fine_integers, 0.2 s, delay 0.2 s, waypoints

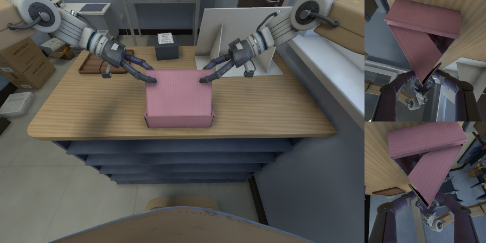R 493 -69 1013, -10 83 -55, -97 5 25, 39, tips 0 -27 146, 0 28 147. L 491 95 1014, -7 -83 -55, 96 8 -25, 38, tips 0 27 146, 0 -28 147. Base. Head 0 54. Camera 100 1 1311, 58 0 -82, 0 -100 0
49323,-6880,101303,-15234,18451,10794,3851,0,-2701,14616,0,2810,14665,49097,9534,101428,14932,18603,-10643,3797,0,2674,14592,0,-2783,14665,0,0,0,-7,9508

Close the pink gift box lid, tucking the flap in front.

50463,-6960,99687,-13896,19740,11822,3542,0,-2477,14625,0,2679,14697,50214,9455,99804,13597,19899,-11649,3716,0,2674,14693,0,-2583,14665,17,-19,8,-7,9507
